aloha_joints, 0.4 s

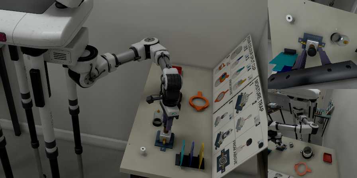R joints -49 93 80 123 -98 -97 82, 631 -81 100, 0 1 -100, -41 91 1, 39. Torso joints 618. Base. Camera 635 -1119 1037, -12 80 -59, 98 18 4
[-0.863, 1.628, 1.392, 2.139, -1.717, -1.700, 1.428, 0.35, 0.618, 0.000, 0.000, 0.000]

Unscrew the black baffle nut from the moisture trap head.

[-0.860, 1.617, 1.388, 2.138, -1.712, -1.709, 2.330, 0.35, 0.619, 0.000, 0.000, 0.000]
